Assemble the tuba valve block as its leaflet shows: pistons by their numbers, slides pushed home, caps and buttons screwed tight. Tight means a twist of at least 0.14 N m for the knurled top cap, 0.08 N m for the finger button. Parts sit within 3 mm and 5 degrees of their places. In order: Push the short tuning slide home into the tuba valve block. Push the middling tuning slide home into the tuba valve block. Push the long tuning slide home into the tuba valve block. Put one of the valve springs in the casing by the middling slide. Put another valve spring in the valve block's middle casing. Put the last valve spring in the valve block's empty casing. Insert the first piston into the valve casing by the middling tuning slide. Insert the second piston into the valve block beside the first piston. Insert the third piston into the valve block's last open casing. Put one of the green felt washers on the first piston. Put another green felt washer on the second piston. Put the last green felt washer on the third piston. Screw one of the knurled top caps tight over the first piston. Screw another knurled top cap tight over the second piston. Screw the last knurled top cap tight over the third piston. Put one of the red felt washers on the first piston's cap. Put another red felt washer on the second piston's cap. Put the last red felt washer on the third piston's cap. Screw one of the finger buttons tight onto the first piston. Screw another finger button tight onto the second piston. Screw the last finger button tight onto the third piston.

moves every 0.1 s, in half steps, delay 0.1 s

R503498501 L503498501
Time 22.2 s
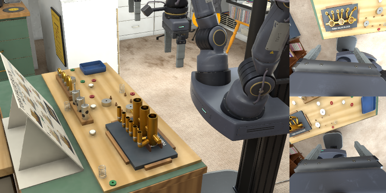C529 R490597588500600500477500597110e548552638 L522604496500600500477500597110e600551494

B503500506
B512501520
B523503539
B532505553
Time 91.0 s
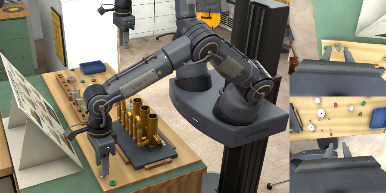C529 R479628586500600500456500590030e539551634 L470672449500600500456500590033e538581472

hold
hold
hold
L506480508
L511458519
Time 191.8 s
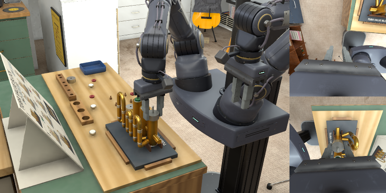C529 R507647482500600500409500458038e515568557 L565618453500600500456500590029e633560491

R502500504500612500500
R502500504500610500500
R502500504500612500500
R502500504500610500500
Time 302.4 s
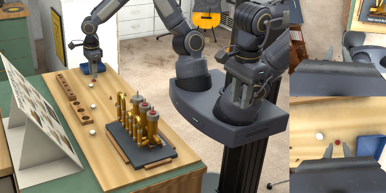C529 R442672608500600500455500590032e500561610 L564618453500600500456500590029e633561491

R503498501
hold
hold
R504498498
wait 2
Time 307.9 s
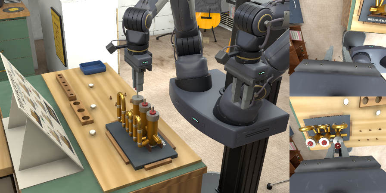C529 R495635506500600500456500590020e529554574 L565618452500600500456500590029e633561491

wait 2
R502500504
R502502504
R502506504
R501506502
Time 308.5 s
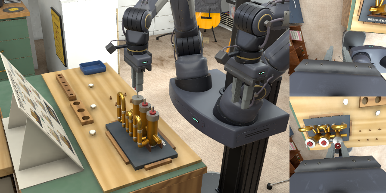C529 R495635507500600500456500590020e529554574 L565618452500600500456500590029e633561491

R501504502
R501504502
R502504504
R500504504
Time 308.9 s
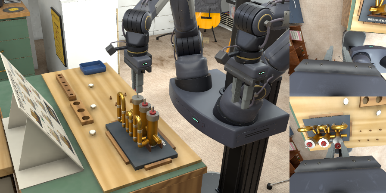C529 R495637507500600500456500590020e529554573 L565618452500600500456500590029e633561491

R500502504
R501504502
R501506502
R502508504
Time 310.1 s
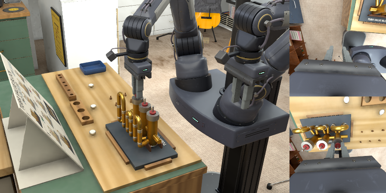C529 R495642507500600500456500590020e528555572 L565618452500600500456500590029e633561491

R501504502
hold
hold
R502500504500500500510
hold
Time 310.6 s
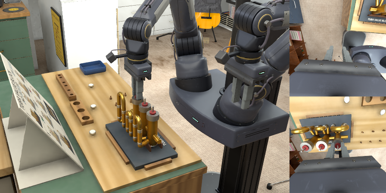C529 R495643507500600500456500590020e528555572 L565618452500600500456500590029e633561491

hold
hold
hold
hold
R499486503
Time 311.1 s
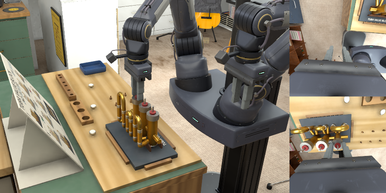C529 R495643507500600500456500590030e528555571 L565618452500600500456500590029e633561491

R500468504
R497452508498496501500
R492444517500492500500
R482456532500482500500
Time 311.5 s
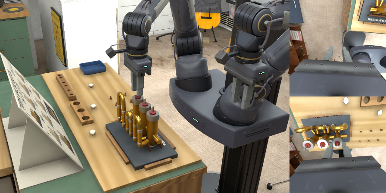C529 R494638507500600500455500589030e528554574 L565618452500600500456500590029e633561491

R469482553500470500500
R458510573500460500507
R450528584500452500500
R445538593500448500500e476494548
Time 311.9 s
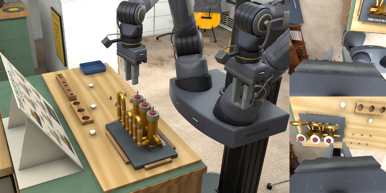C529 R488633517500600500438500579030e525552582 L565618453500600500456500590029e633561491

R445542593500448500500
R447542592500448500500
R445544593501448502500
R447542592501446502500
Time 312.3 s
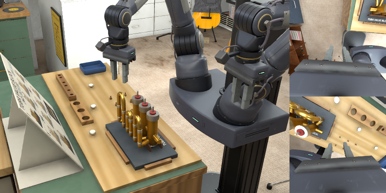C529 R477642535500600500414500550037e520551593 L565618453500600500456500590029e633561491

R446542590500446500500
R446542590500448500500
R448542589501448502500
R447540592501448502500
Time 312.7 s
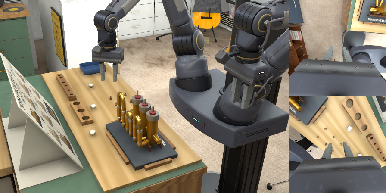C529 R465651554501600500401501514037e514553601 L565618453500600500456500590029e633561491

R446540590500448500500
R444542591500448500500
R446542590501448502500
R448542589501448502500
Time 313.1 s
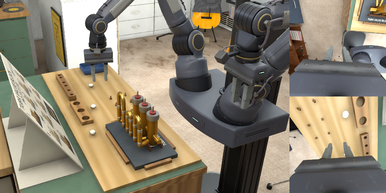C529 R453660573501600500403501477037e507556607 L565618453500600500456500590029e633561491

R454542582501452502500
R464538562501462502500
R476532544500474500500
R487520521500486500500
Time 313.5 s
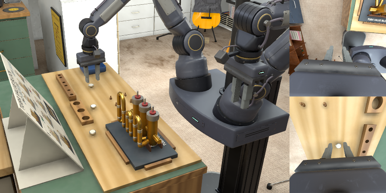C529 R444669589500600500416500446037e500561612 L564618453500600500456500590029e633561491

R497508508
R501500502
hold
hold
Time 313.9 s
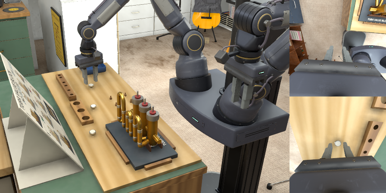C529 R442672592500600500419500441037e497563613 L564618453500600500456500590029e633561491

hold
hold
R504498498
hold
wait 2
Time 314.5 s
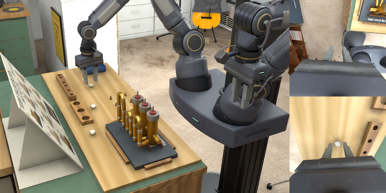C529 R442672591500600500419500441037e497562613 L564618453500600500456500590029e633561491

R501512502
R501524502
R501526502
R501520502
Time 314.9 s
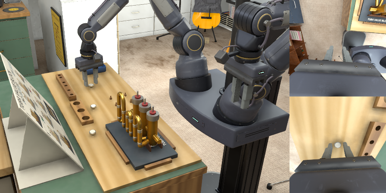C529 R442675591500600500419500441037e496563612 L564618453500600500456500590029e633561491

R503510501
hold
hold
R501500502500500500480
hold
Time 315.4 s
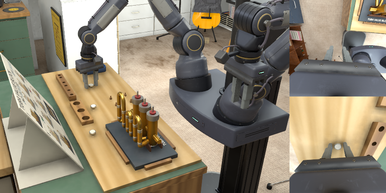C529 R442677591500600500419500441037e495564612 L565618453500600500456500590029e633561491

hold
hold
hold
hold
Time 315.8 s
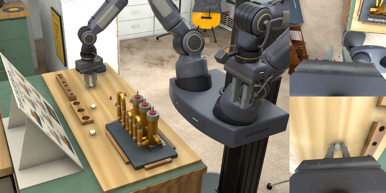C529 R442678592500600500419500441023e494565612 L564618453500600500456500590029e633561491

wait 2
R506480495500496500500e513490494
R512462484500492500500
R526450460501482502500
R538450439500474500500
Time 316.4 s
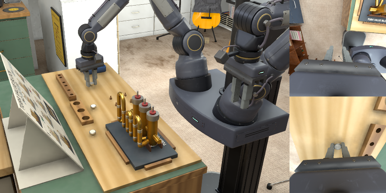C529 R443674590500600500421500439023e497563611 L564618453500600500456500590029e633561491

R546452422500466500500
R551456418500464500500
R552456415500462500500
R554456415499462498500
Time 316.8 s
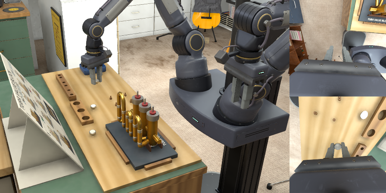C529 R451664575500600501437500422023e504558610 L564618453500600500456500590029e633561491

R553456413499462498500
R553456413498462501500
R554456415498462501500
R553458417500462500500
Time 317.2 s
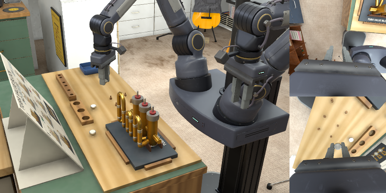C529 R462655557500600500461500408023e507556606 L564618453500600500456500590029e633561491

R553458417499462498500
R553456413499462498500
R552458415500464500500
R554456415500462500500
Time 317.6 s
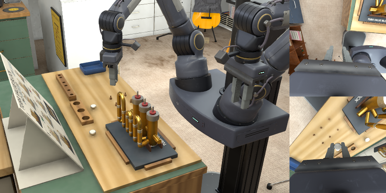C529 R473646539500600500487500401023e509555601 L565618453500600500456500590029e633561491

R554456415500462500500e507504453
R554458415500462500500e507506447
R554462415498462501500
R553468417497462499500
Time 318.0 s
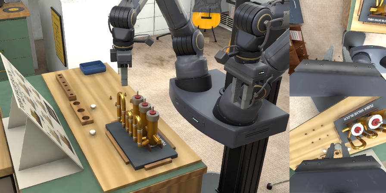C529 R484637520500600501515501401023e509556591 L565618453500600500456500590029e633561491

R551476418499462498500
R550484416500462500500
R552490415500462500500
R553492417498464501500
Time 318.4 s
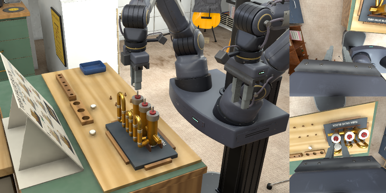C529 R495632502500600501542500409023e509560578 L565618453500600500456500590029e633561491

R549498423498466501500
R543506435498470501500
R532516453500478500500
R518520472500486500500
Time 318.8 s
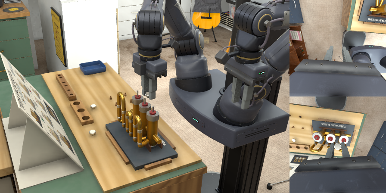C529 R505632485500600500563501422023e512566563 L565618452500600500456500590029e633561491

R507514490
hold
hold
hold
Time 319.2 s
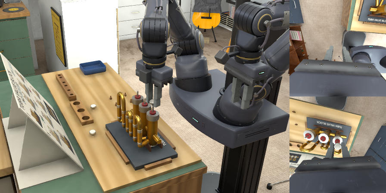C529 R507635481500600501568501426023e512569559 L565618453500600500456500590029e633561491

hold
hold
hold
R500498504
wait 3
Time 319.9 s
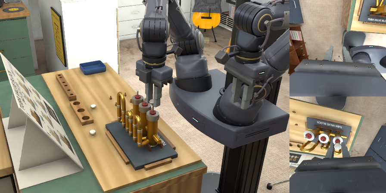C529 R507635482500600501568501426023e512569559 L565618453500600500456500590029e633561491

R502500504
R502502504
R502504504
hold
R499504503
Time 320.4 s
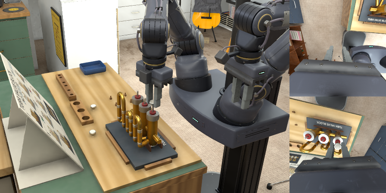C529 R507636482500600501568501426023e512569559 L565618453500600500456500590029e633561491

hold
R502504504
R502504504
R502504504
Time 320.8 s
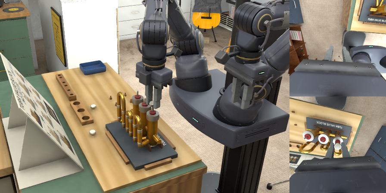C529 R507637482500600501568501426023e512569559 L565618453500600500456500590029e633561491

hold
hold
R501500502500538500500
R501500502498578501500
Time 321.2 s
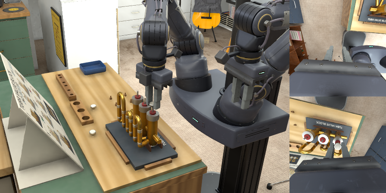C529 R507637482500600500566501425023e512569559 L565618453500600500456500590029e633561491

R502500504498602501500
R502500504500608500500
R501500502500612500500e530490493
R501500502500612500500
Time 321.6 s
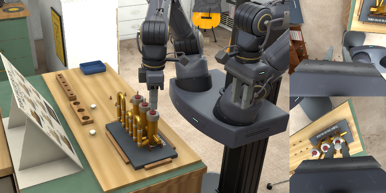C529 R507637482500600500499500400023e516567559 L565618453500600500456500590029e633561491

R502500504500612500500
R502500504500612500500
R499500503500612500500
R501498502500614500500
